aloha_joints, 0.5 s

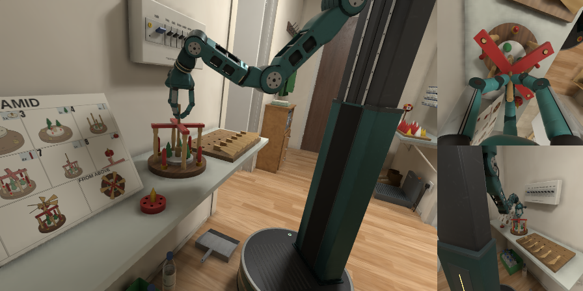R joints -1 33 82 -31 -89 -134, 591 -45 958, 0 0 -100, -61 79 0, 4, tips 0 -10 151, 9 5 151, -9 5 151. Torso joints 738. Base. Camera 605 722 1112, -20 -92 -32, -98 18 9
[-0.024, 0.583, 1.437, -0.545, -1.561, -2.333, 0.02, 0.000, -0.010, 0.151, 0.009, 0.005, 0.151, -0.009, 0.005, 0.151, 0.738, 0.000, 0.000, 0.000]

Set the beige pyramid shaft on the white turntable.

[-0.024, 0.572, 1.411, -0.546, -1.530, -2.314, 0.05, 0.000, -0.013, 0.151, 0.011, 0.007, 0.152, -0.011, 0.007, 0.151, 0.738, 0.000, 0.000, 0.000]
